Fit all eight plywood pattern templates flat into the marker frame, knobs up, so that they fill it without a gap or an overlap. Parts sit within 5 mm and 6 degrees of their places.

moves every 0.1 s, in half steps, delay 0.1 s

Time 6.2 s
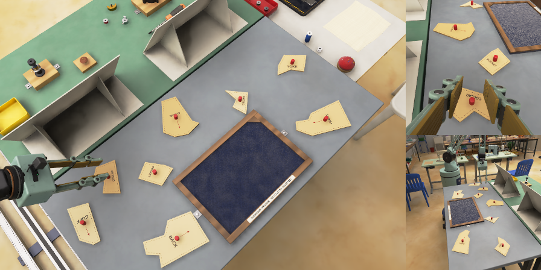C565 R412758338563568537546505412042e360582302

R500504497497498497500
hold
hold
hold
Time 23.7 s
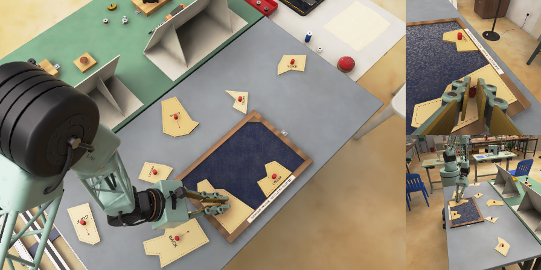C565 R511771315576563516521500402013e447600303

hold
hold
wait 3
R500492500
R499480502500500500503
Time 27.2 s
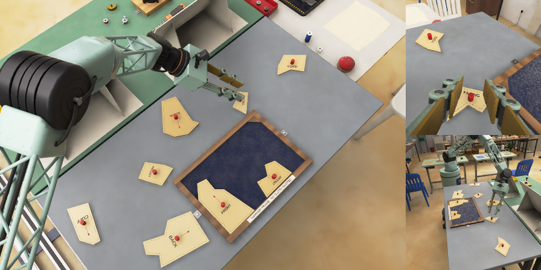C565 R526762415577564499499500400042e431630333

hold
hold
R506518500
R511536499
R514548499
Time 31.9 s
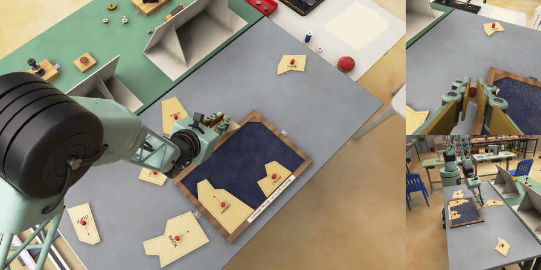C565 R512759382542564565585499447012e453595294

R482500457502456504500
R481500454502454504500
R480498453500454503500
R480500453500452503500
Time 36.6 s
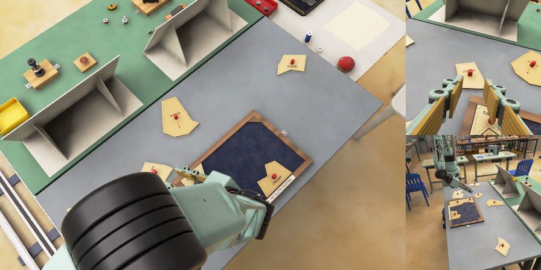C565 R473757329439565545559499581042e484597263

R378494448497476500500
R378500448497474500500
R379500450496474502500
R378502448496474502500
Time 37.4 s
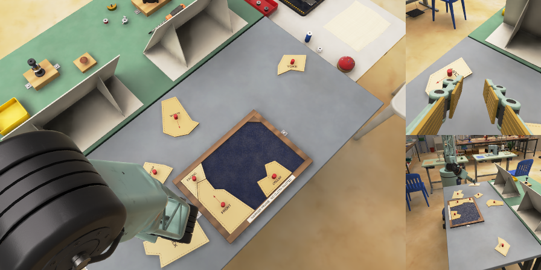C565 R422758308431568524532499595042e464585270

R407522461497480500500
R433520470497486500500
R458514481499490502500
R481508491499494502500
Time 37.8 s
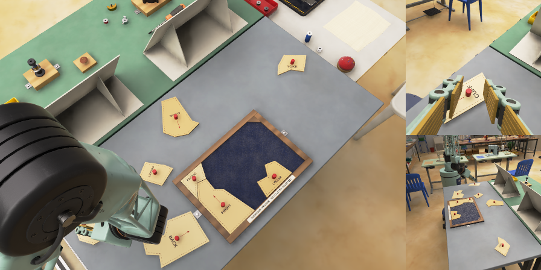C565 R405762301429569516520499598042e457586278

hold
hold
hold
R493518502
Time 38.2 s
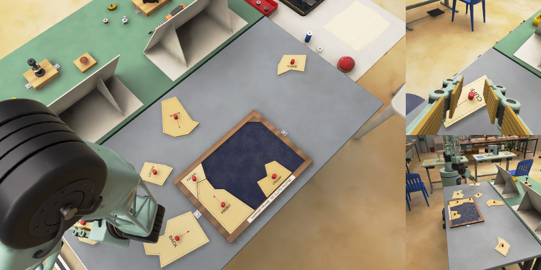C565 R404762300428568514519500598042e457587280

R487534502
R486544504
R489540501500500500490
R494532500
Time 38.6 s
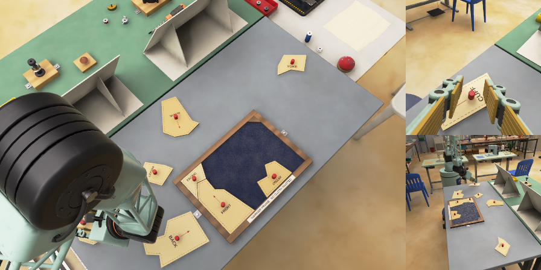C565 R401769301428568513518500598042e459593286

R499522502
hold
R500502500
hold
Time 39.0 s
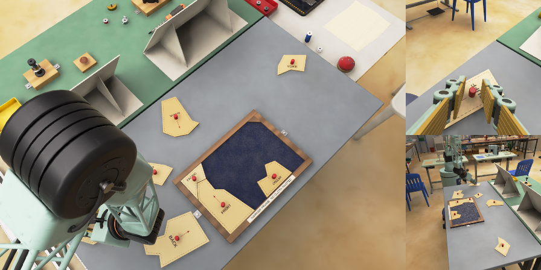C565 R401773301428568514518500598032e462598290

R500500500500502500468
hold
R500500500500500500500
hold
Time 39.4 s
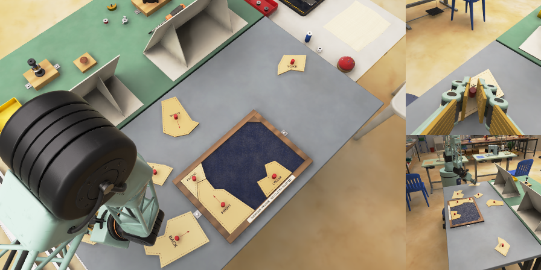C565 R401773301428568514519500598013e462598289

hold
hold
R503490503500502500500
R509480505500506500500
R525464511500514500500
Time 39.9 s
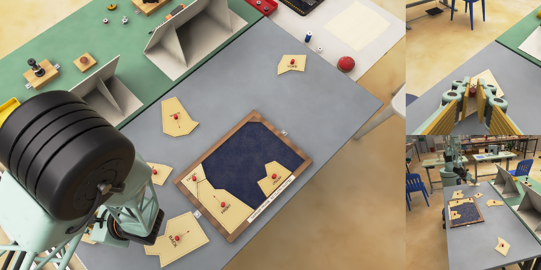C565 R401772301428568515520500598012e461597289

R541456520500524500500
R564448533502534501500
R581452544502546501500
R598460552502556501500
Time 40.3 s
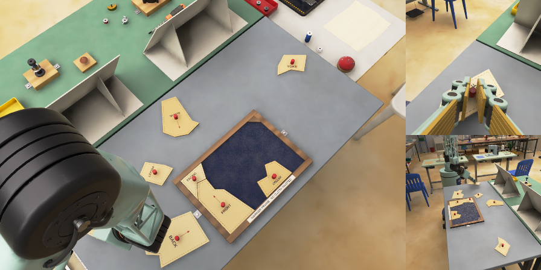C565 R411762307433569528539500592012e461588278

R607472557503562500500
R613486559503564500500
R614494561503566500500
R616500559503568497500
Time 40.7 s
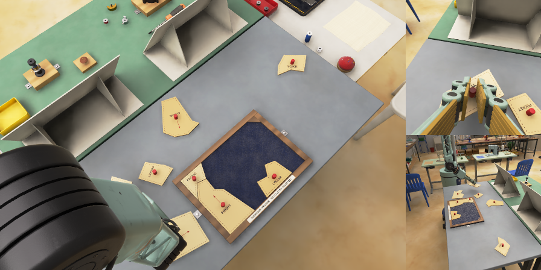C565 R433757318449568553573502568012e465583265

R614502558501568496500
R614502558501568496500
R614500558501568496500
R614500558500568494500
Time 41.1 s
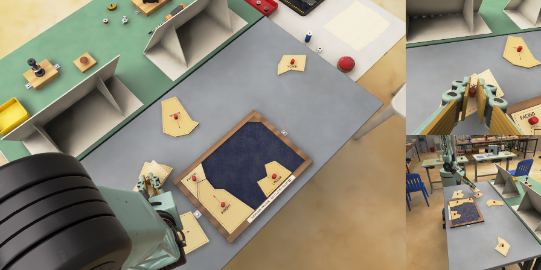C565 R457757331477568570596502529012e466583263

R613500557500568494500
R613502557500568494500
R611500555500566494500
R604500554498564496500
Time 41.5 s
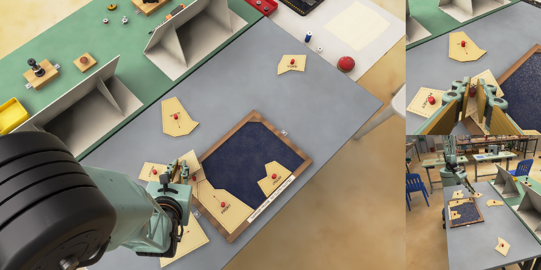C565 R481757342510568573599503484012e462583269

R600500550497562495500
R592500547497560495500
R586500544497556495500
R581500544498554493500
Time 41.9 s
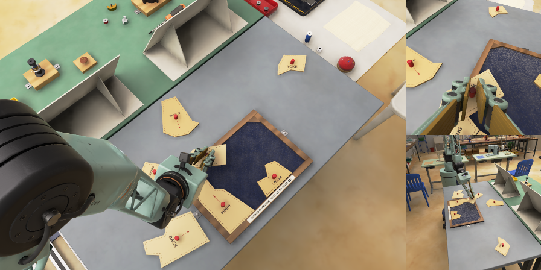C565 R502757352537569563585503447012e454584278

R575500542497550495500
R569502537498546496500
R564502533498542496500
R563504534498540496500
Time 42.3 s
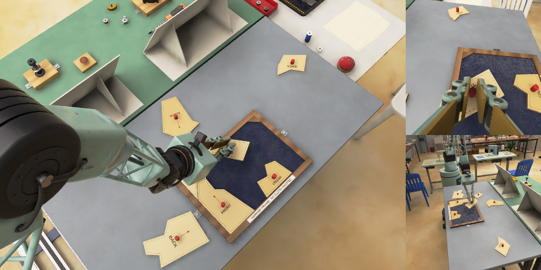C565 R518757360556569547563502422012e448587288

R560510534498538496500
R559512533500538497500
R559514533500538497500
R562520533500538497500
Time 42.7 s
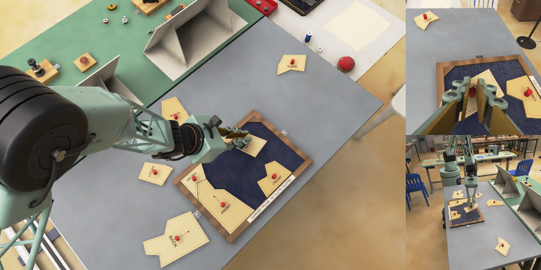C565 R531759367566569530540501408012e447594296

R563526534498538496500
R562532533498536496500
R551532529500532497500
R541532523500524497500
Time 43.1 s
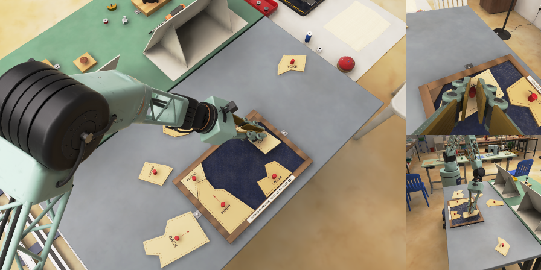C565 R544764373571569510514500401012e449605307

R524528515500514497500
R509518508
hold
R500502500501500498500
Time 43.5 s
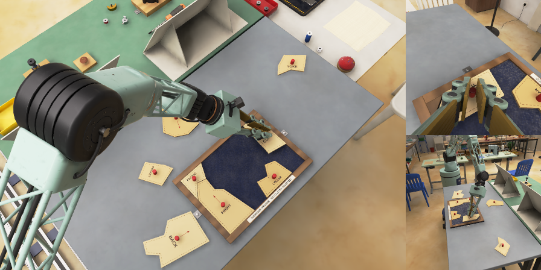C565 R549768376573568503505500400012e451615313

R500502500
hold
hold
R499508502
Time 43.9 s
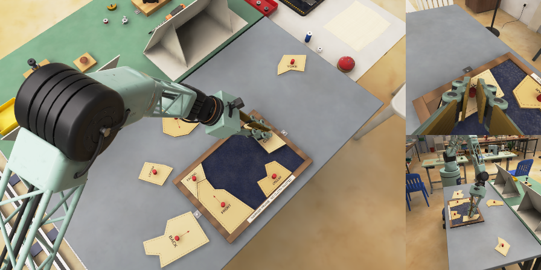C565 R549768376573568503504500400012e451615314

R499514502
R499514502
R499510504
R499506507
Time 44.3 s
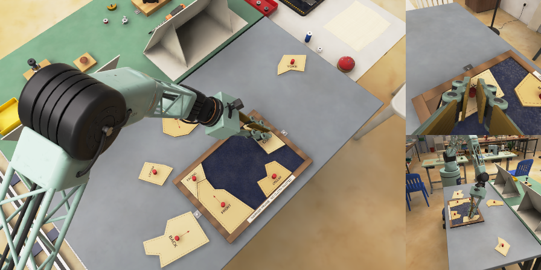C565 R549770376573568503504500400012e452617314

R500504506
R499502504
hold
hold
R500500500
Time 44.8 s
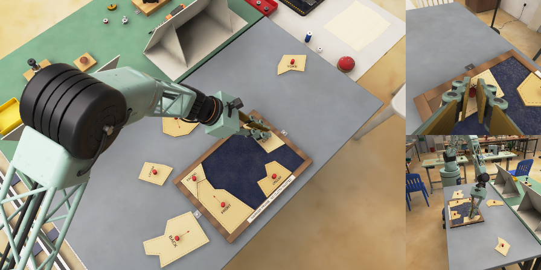C565 R548771377573568503504500400012e452618315

hold
hold
hold
R500500500500500500517
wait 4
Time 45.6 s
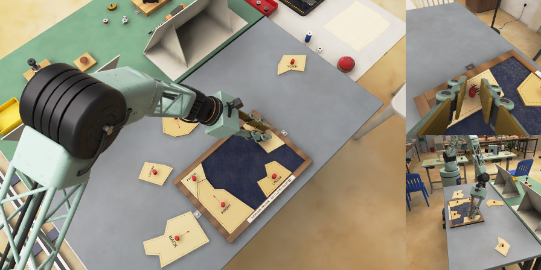C565 R548771377573568503505500400029e452618315

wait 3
R500492500
R500482503500500500503
R503466508500498500500
R508456521500498500509
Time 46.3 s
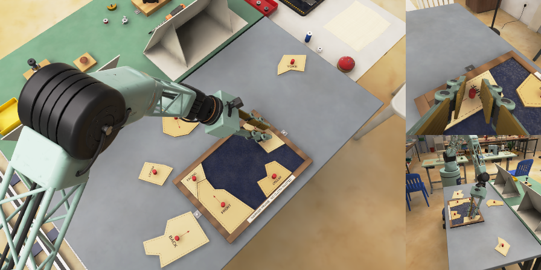C565 R548769377573568503505500400029e451617315

R519452546498496499500
R529454573500492497504
R540464599501490496500
R547474616501488496500
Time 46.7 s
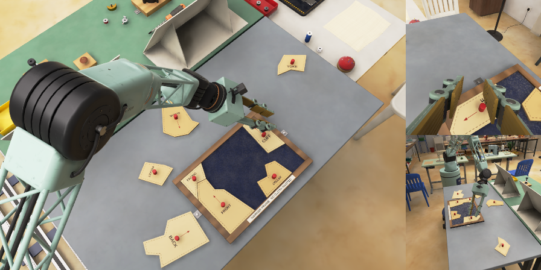C565 R552760387574568505508499400042e450615314

R549490629502486494500
R551498630504484493500
R551500630505482491500
R552502631505482491500
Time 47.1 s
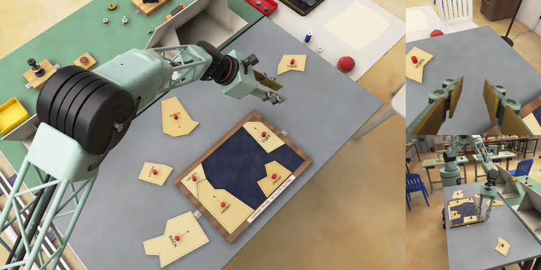C565 R562757412574567510515498401042e453628322

R552508631506482490500
R554514630506482490500
R550520616508482488500
R545520601509484489500
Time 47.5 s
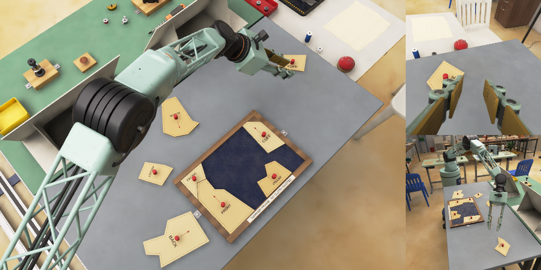C565 R572759438574566517525498403042e458652331

R533518574508488491500
R524512548508490491500
R513504525
hold
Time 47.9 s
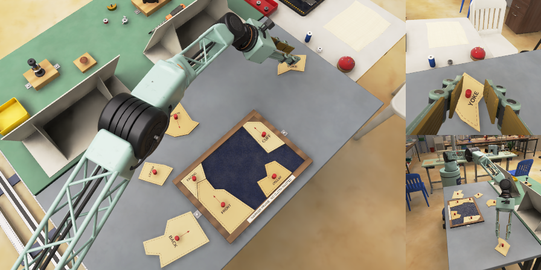C565 R578762454574563523531499405042e460673336

hold
R500502500501498498500
hold
hold
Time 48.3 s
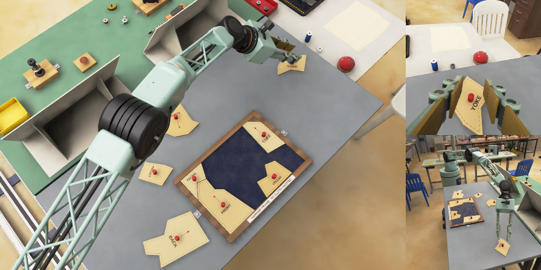C565 R579762455575561526533500405042e461673336

R506518502
R512536505
R514548505
R512540505501500498490
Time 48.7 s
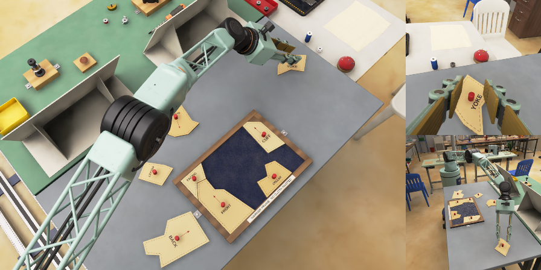C565 R580766455574562526533500406042e461677336

R507530504
R503524503
R500510500
R500502500
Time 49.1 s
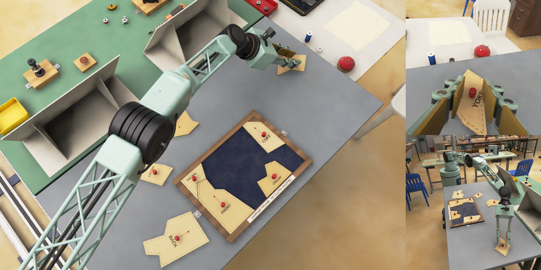C565 R582773456575561526533500405032e463685337

hold
R500500500500500500468
hold
R500500500
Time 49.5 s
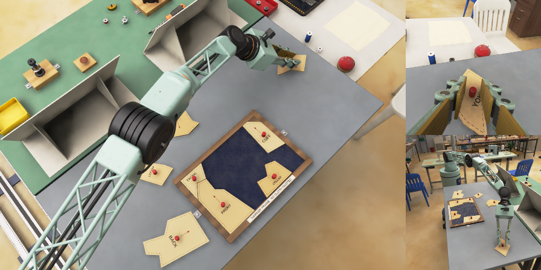C565 R582773456575561526533500406023e463684337

hold
hold
hold
R498490496
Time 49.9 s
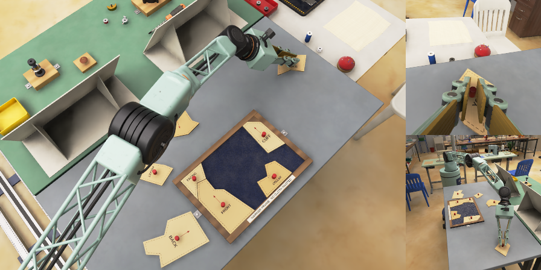C565 R582773456575561526533500406012e463684337

R494480489
R480466472
R467460455499498502500
R458458436497498503500
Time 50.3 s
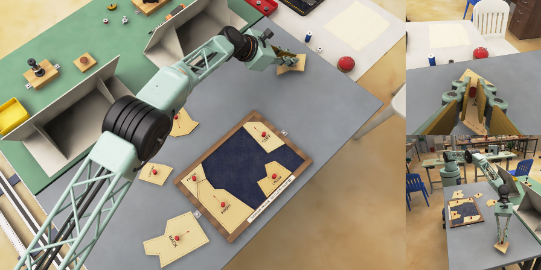C565 R579769453576559527534501406012e462675336

R453462427496498505500
R449466418496498505500
R445470411496496505500
R441476403495496506500
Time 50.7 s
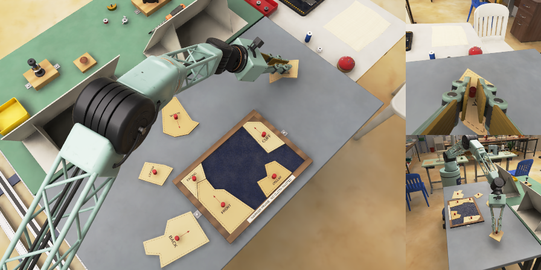C565 R569761438575558532538501408012e458647329

R438486398495494506500
R437494396495492503500
R438502398495490503500
R441504403495488503500
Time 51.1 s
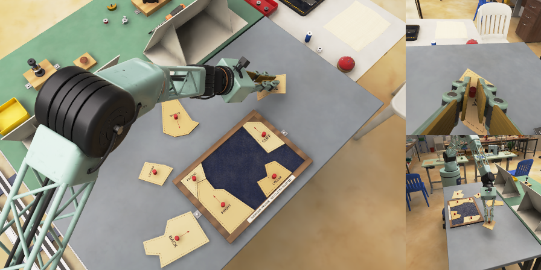C565 R555758418572559537545501411012e454624318

R444502406495486503500
R444500406496484505500
R442502406497482503500
R441502403497480503500
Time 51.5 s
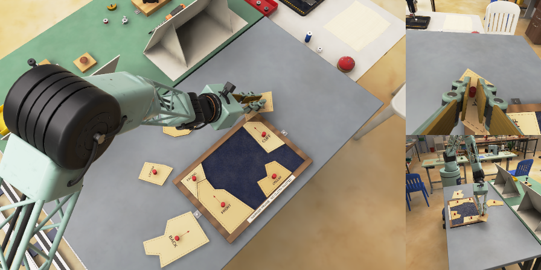C565 R542758398566560545556501417012e452609308

R438502401497476503500
R437504399497474503500
R432508395499470502500
R429518393499466502500
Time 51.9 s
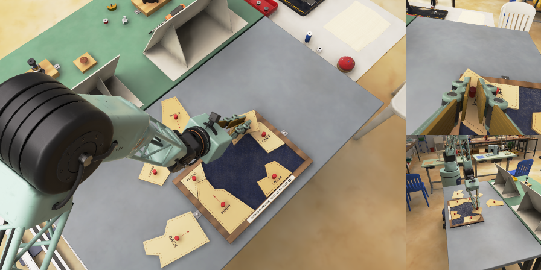C565 R528759377558560555569500428012e453599297

R429526393499462502500
R433532398500460503500
R445536417500466503500
R461532439502472504500
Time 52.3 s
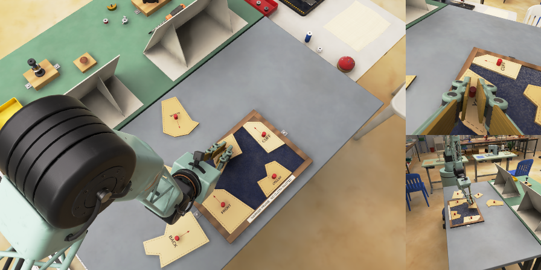C565 R512764355543560567585499447012e462596287

R479528466499482504500
R495518485
R503508497
hold
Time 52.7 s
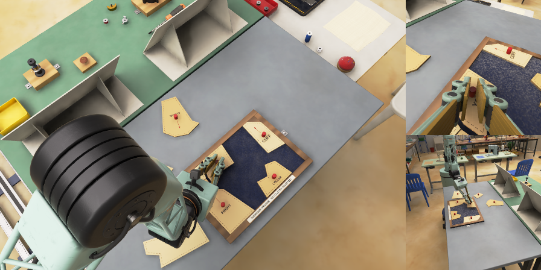C565 R507769348534561571590501456012e472599282

hold
hold
hold
R500508500501498498500
R497514500
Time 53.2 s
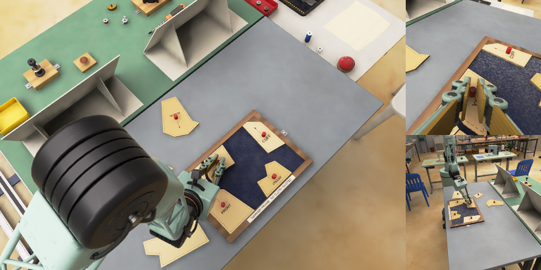C565 R508769348535561571590500456012e472599282

R497514500
R494508498
R491506498
R490504499
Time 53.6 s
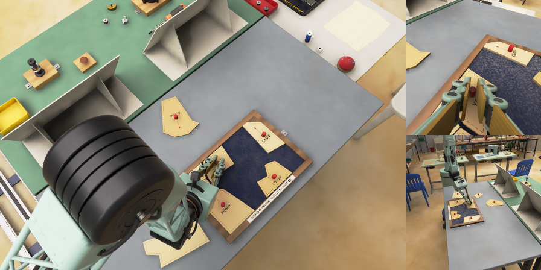C565 R507771348534561572590500457012e474602283

R493502499
hold
hold
R500500500500500500500
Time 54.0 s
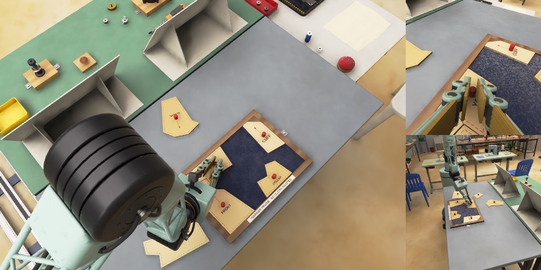C565 R506771348534560572590500457012e473602284

hold
hold
hold
R500500500
hold
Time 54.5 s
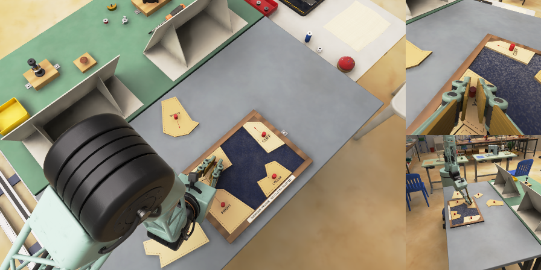C565 R506771348534561572590500457012e473602284

hold
hold
R500500500500500500517
hold
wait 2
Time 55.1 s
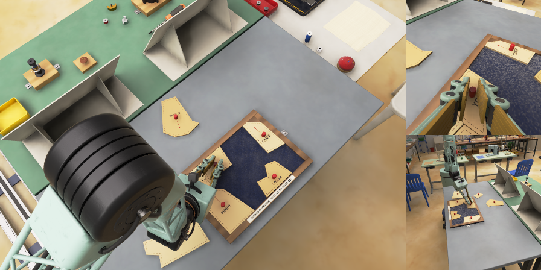C565 R506771348534560572590500457023e474602284

hold
hold
R500492500
R499482502499498502503
R496468505499496502500
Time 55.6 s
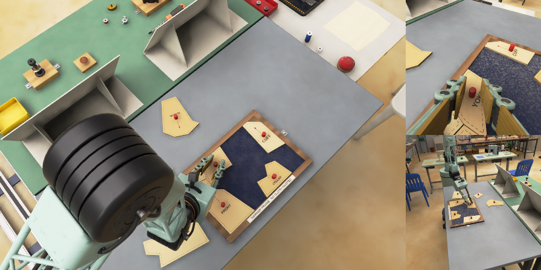C565 R506770348534560572590500457029e473602284

R494458510499492502509
R485456524499484502500
R474456539500474500503
R462470555499460502500
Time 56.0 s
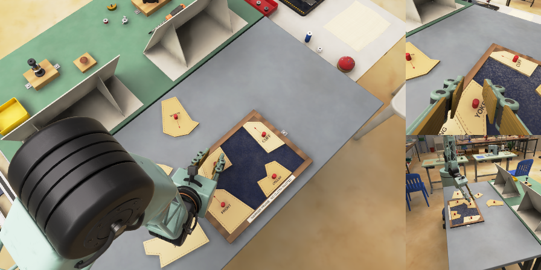C565 R504762351528561574593500464041e469594279

R452480567499450502500
R449492573499446502500
R447498573499444502500
R448500571499444502500
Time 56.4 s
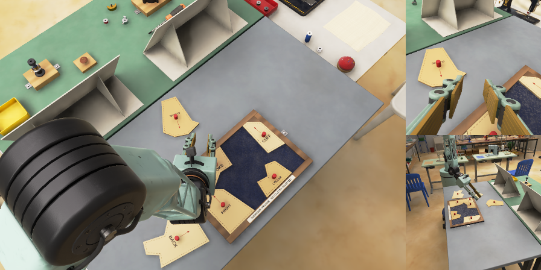C565 R494758366503563578600499496042e467592277

R448502571499446502500
R447504573499444502500
R445508574499444502500
R448514569499446502500
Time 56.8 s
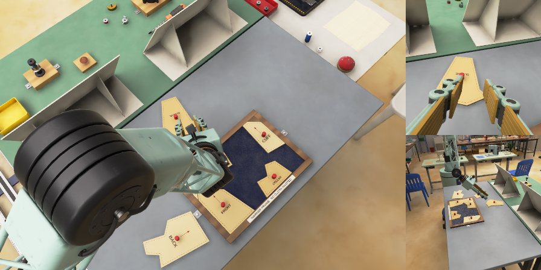C565 R483758381474565572594499535042e468597282

R456516560499454502500
R466518545502466501500
R478514528502478501500
R487508515503488500500
